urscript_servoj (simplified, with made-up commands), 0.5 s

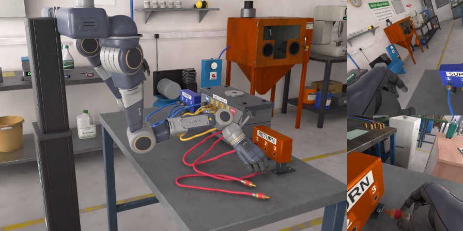R joints -23 19 37 79 -48 -65 98, 549 -360 879, 49 -4 -87, -7 -100 0, 4, tips 14 32 124, 17 58 125, 6 44 68, -10 40 60, -21 40 55. L joints -5 34 65 116 5 -84 -25, 448 471 1087, 42 1 -91, -72 -61 -34, 19, tips 15 -23 124, 15 -71 126, 7 -44 74, -10 -41 66, -22 -39 59. Torso joints 680. Base. Camera -255 -1199 1445, 44 84 -31, 89 -46 0
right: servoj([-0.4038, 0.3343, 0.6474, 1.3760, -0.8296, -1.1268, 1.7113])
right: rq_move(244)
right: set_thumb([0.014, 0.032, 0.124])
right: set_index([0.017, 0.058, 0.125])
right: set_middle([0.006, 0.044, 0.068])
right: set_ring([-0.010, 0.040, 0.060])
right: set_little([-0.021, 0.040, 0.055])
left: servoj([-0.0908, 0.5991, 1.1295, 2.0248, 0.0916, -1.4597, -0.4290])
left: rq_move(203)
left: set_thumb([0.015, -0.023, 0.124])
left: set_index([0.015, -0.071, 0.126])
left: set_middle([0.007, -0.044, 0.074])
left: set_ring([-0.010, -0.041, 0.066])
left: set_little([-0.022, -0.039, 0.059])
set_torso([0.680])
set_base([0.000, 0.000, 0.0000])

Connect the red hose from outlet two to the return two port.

right: servoj([-0.4424, 0.3920, 0.6310, 1.5960, -0.7625, -1.3656, 1.5499])
right: rq_move(255)
right: set_thumb([0.019, 0.050, 0.117])
right: set_index([0.019, 0.041, 0.118])
right: set_middle([0.006, 0.045, 0.063])
right: set_ring([-0.009, 0.041, 0.057])
right: set_little([-0.021, 0.041, 0.051])
left: set_middle([0.007, -0.044, 0.075])
left: set_little([-0.022, -0.039, 0.060])
set_base([0.000, 0.000, 0.0005])
